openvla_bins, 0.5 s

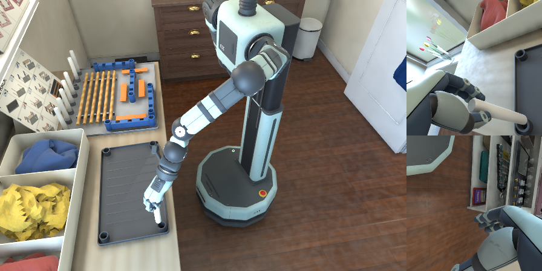R 155 -217 1953, -8 17 98, -82 55 -16, 81, tips 13 -10 103, 18 89 104, 3 90 105, -11 90 102. L -152 214 959, -3 67 74, 58 -59 56, 14, tips 12 -26 104, 20 -52 105, 5 -53 106, -9 -36 47. Base. Camera 1854, 0 -67 -74

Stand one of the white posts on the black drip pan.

128 128 128 128 128 128 255 128 128 128 128 128 128 128 128 128 128 128 128 130 130 132 120 132 124 1 128 128 128 128 128 128 128 128 128 128 128 128 128 128 128
